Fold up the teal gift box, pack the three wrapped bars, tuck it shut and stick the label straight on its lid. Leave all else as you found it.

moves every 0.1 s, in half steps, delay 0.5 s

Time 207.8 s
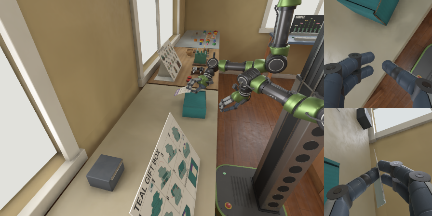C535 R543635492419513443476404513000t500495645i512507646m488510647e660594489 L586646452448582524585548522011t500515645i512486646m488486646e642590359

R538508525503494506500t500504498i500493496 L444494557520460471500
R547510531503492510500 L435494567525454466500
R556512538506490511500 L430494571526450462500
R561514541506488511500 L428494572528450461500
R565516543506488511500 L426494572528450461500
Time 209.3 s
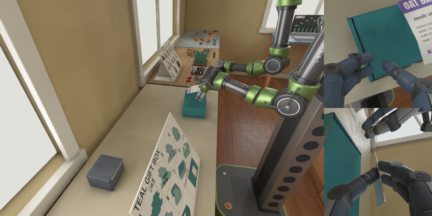C535 R566643508427506432489401503000t500496645i512507646m488510647e657594483 L557644482480593531552483584011t500515645i512486646m488486646e622595391

hold
hold
hold
R490502502492500487500
R480504503482502474500
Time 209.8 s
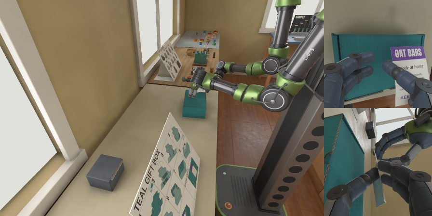C535 R568644509428506431490401503000t500495645i512507646m488510647e656594483 L546643493488591540524464590011t500515645i512486646m488486646e614594398

R472504504474502465500
R474504502474502465500
R482502501482502474500
hold
hold
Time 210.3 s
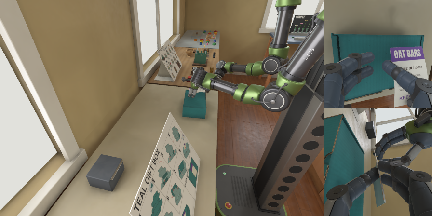C535 R568644509428506431488401504000t500495645i512507646m488510647e655594484 L546643493488591540524464590011t500515645i512486646m488486646e614594398

hold
hold
hold
hold
hold
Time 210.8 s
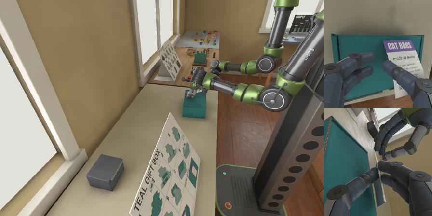C535 R563646510428511431468407519000t500495645i512507646m488510647e651595490 L546643493488591540524464590011t500515645i512486646m488486646e614594398

R502498498
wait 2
R502506498499502494500
R502514500498502486500 L502500502
R504520499497502480500 L505504521490498498500
R506522499496500476500 L507506543479498493500
R510524497496500474500 L510508565468496491500
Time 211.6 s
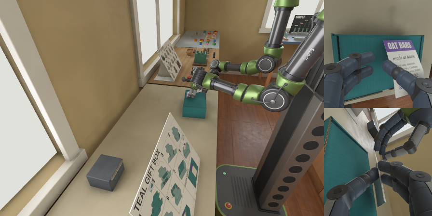C535 R563645510428511431468407519000t500495645i512507646m488510647e651595490 L546643493488591540524464590011t500515645i512486646m488486646e614594398

R510524497494500475500 L511510575464496489500
R508516497495500483500 L514512579464496489500
R506508499498500490500 L513514575464496489500
L513526557472496492500
R504500497t500505498i500493497m500494497 L510536539481498495500
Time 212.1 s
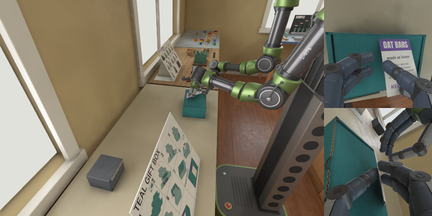C535 R563649510429518431457412521000t500495645i512507646m488510647e650595491 L547644497490594533523470593011t500515645i512486646m488486646e611593401

Rt500506498m500493497 L507544519
Rt500507497i500492497 L503542510
L502538500500500500500
Rt500504498i500493497m500496498 L501532496
Rt500505498i500492496 L505528493
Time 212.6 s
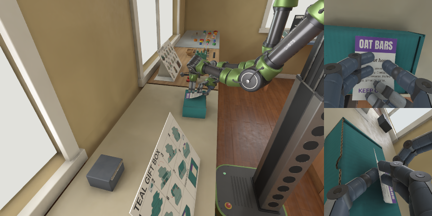C535 R564652510432524431448418523000t500495645i512507646m488510647e649595492 L549649512497600508518493598011t500515645i512486646m488486646e600585421

Rt500507497i500491496 Lm500496503
Rt500508497i500490496m500497499 Lm500494504
Rt500508496i500490495 Lm500493505
Lm500492506
Lm500491506
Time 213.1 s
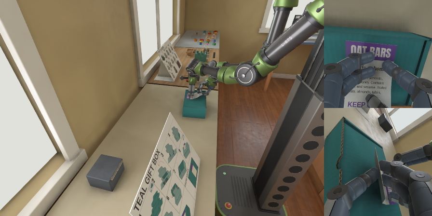C535 R564652510432525431448418523000t500495646i512508646m488508646e649595492 L549656515498600505518495598009t500515645i512486646m488490643e597581427

R500496498t500504499i500495498m500498500 Li500498501m500490507
Rt500500501i500500501m500501500 Lm500489507
R498494498498500500500t500498500i500501500m500502500 Li500498501m500488507
R498494498497500494500t500498499i500502499m500504500 Lm500487507
R498494498496500486500t500497499i500503499m500505500 Lm500486507
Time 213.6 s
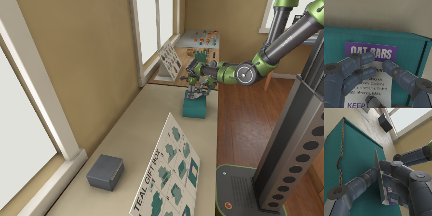C535 R565652510432525431448418523000t500495646i512508646m488508646e649595493 L549656515498600505518495598009t500515645i512487646m488490643e597581427

R498494498495498481500t500491499i500508500m500508501 Lm500486507
R498496498494498477500t500491498i500506500m500506500 Li500499501m500485506
R500498498496498476500t500493498i500503500m500503501 L505520491m500484506
R504500497496500476500
R508500499497500478500 Lm500483506
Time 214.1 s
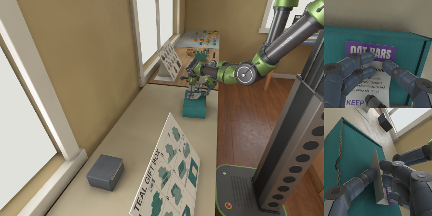C535 R564652510432526431446419524003t500490647i512510646m488510646e649595493 L549656515498600505518495598010t500515645i512486646m488490645e597581427

R514500498496500484500t500501499 Lm500482506
R519498495t500502499 Lm500481506
R525498494t500503499
R531496493500498498500t500503500 Lm500480506
R537496492t500502500 Lm500481506
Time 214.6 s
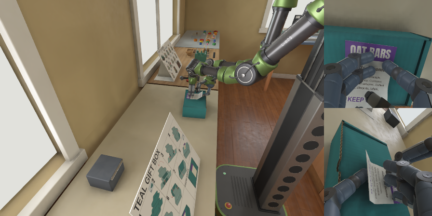C535 R564652510437535430433430526020t500479645i512516646m488516647e646595496 L549656515498600505518495598010t500515645i512486647m488489646e597581427

R543496491500498502500 Lm500483505
R545494491502500510500 Lm500485504
R549490488503500520500t500500501
R551484488504500528500
R553480488507500533500
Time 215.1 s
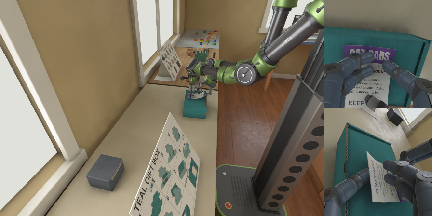C535 R567653509439537430430434526016t500483645i512516646m488516647e647595495 L549656515498600505518495598011t500515645i512486647m488486647e597581427

R541482492507500529500
R525488494 Lm500486504
hold
hold
Li500498501
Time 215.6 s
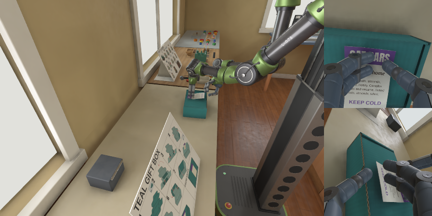C535 R578650507435531430438425525016t500483646i512516646m488516647e653595487 L549656515497600505518495598012t500515645i512486647m488485647e597581427

hold
hold
hold
Lt500501501
R498502500
hold
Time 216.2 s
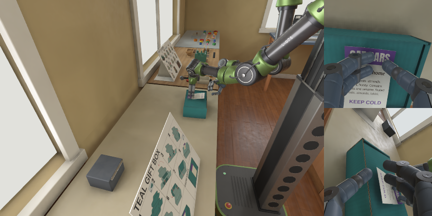C535 R582648507432525431446419523016t500483646i512516646m488516647e656594481 L549656515497600505518495598011t500515645i512486646m488485646e597581427

Lt500501500
Li500497501m500487505
hold
hold
R509500517500512500500t500492500i500508500m500508500 L507500491t500501499i500495501m500484504
R516500536500522500500t500488500i500512500m500512500 L513482490i500494501
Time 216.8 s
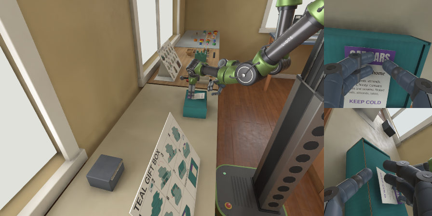C535 R582648507432525431446419523016t500483646i512516646m488516647e656594481 L549656515497600505518495598012t500516646i512486646m488485646e597581427

R523498555500532500500 L536478486t500501500m500484504
R525498561500538502500 L562484484i500500499
R528496564500540502500 L578496484i500502500m500508498
R528498565500542500500 L577508484m500512496
R526498567500542500500 L551522488i500502500m500512496
R524500565500540500500 L525534492
R522500561500538500500 L507530495
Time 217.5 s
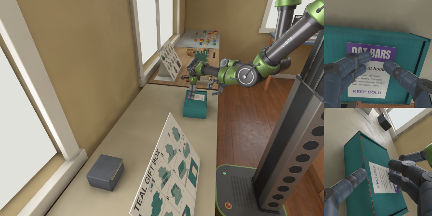C535 R583649512425525438449419529035t500473646i512525646m488525647e655594479 L551654514498600505518496598022t500517645i512481647m488473650e599583425

R518502554500532500500
R513502534500522500500
Li500498501
Lm500500502
R500500502 Li500498502
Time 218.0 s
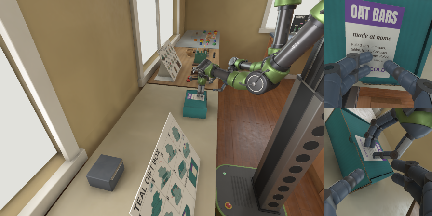C535 R589648528410525464461419543040t500471646i512528646m488528647e651593476 L564656512497600505518495598017t500517646i512484647m488483646e607587419

hold
Li500497502m500500502
L504508497t500508500i500488502m500491502
L504492497i500486502m500489502
L507486491498500500500t500506500i500485502m500488502
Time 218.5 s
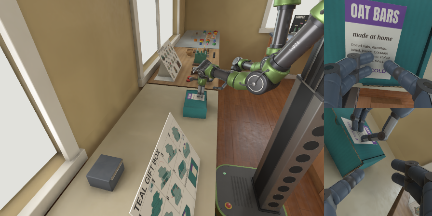C535 R591648535406525478468419548040t500471646i512528646m488528647e649593475 L564657511497600505518495598015t500517645i512485646m488484646e607587419

L509486478492500501500i500488501m500489502
L512496474492500501500i500498500m500498500
L509514478494500501500i500504499m500502499
L506524487m500504499
Li500504499m500503499
Li500503500
Li500504500m500502500
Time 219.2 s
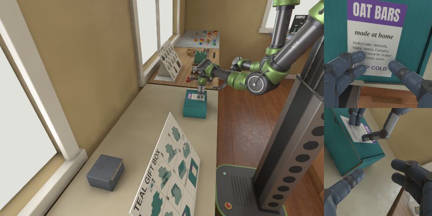C535 R591649536406525478467419549040t500471646i512528646m488528647e649593475 L565655510497600503518497598034t500524646i512472648m488474648e608588418

Lt500499500i500502500
Lt500495499i500504499m500504499
L500510498t500493498i500506499m500506499
L496494499t500495499i500504499m500504499
L488478498t500501500i500500501m500500501
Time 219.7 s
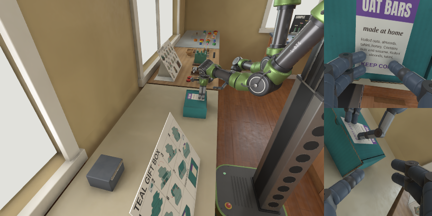C535 R591648535406525478467419548040t500471646i512528646m488528647e649593475 L565657508497600501518500598033t500525645i512474647m488475647e608588417

L462472506t500507501i500497501m500496501
L439478511t500507501
L423490514
L423502512
L442516507i500499500
L470530503
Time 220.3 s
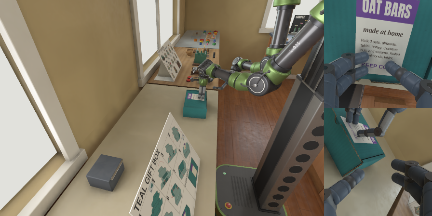C535 R591649536406525478467419548040t500471646i512528646m488528647e649593475 L565656508497600500518500598025t500520644i512478646m488478646e608588417

L490526498
L499514496
hold
L503514495498500500500
Lt500500501i500499501
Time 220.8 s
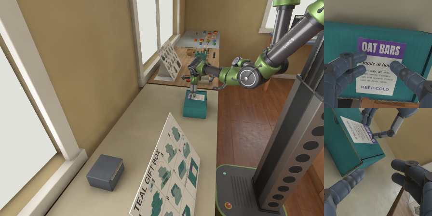C535 R591649536406525478467419548040t500471646i512528646m488528647e649593475 L550654511497600500518500598034t500527645i512475647m488475647e599583425

hold
Li500499501
L503506493t500504501i500496501m500497501
L503492493
L503470493t500505501i500495501m500496501
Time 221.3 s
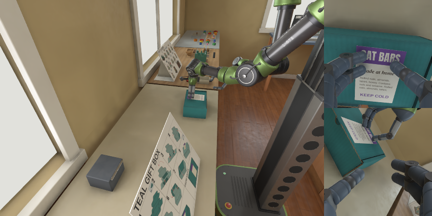C535 R591648535406525478468419548040t500471646i512528646m488528647e649593475 L549656511497600501518500598034t500527645i512475646m488475646e597581426

L505444493502500500500
L512430474509502503500t500501500i500500499m500500499
L527430441519502505500t500499499
L541440409529504508500
L548446391536504509500i500501500
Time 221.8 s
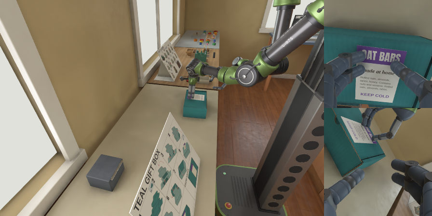C535 R591649535406525478467419548040t500471646i512528646m488528647e649593475 L549656511497600500518500598037t500527646i512473647m488473647e598582426

L551450385540504510500
L550454387540504510500
L545460398536504509500
L538466417529504508500
L527476441519502505500
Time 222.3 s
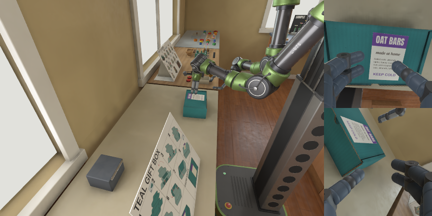C535 R591649536406525478467419548040t500471646i512528646m488528647e649593475 L552643504494599510519492598040t500530645i512472646m488472646e606589413

L515486467510502502500
hold
hold
L502500500
hold
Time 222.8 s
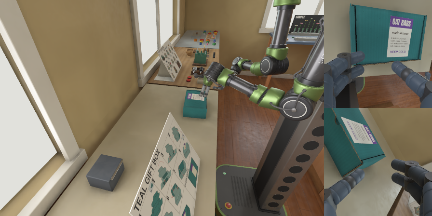C535 R591648535406525478467419548040t500471646i512528646m488528647e649593475 L562633480488592538524466591040t500529645i512472646m488472646e627595387

hold
hold
hold
hold
hold
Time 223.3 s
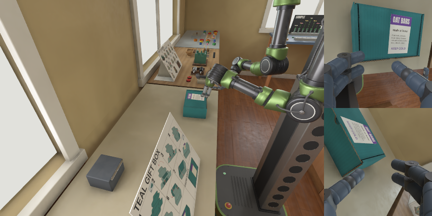C535 R591649535406525478467419548040t500471646i512528646m488528647e649593475 L563632478488590541525463590040t500529645i512472646m488472646e631595383

hold
hold
hold
hold
hold
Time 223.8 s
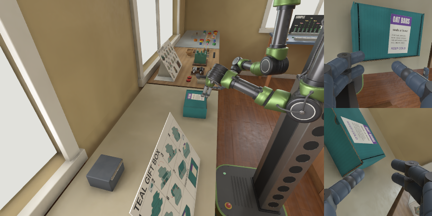C535 R591649535406525478467419548040t500471646i512528646m488528647e649593475 L563632478488591541525463590040t500529645i512472646m488472646e631595383

hold
hold
hold
hold
hold
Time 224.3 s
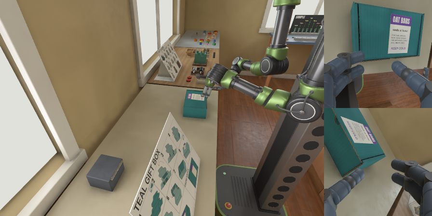C535 R591649535406525478467419548040t500471646i512528646m488528647e649593475 L563632478488591541525463590040t500529645i512472646m488472646e631595383

done
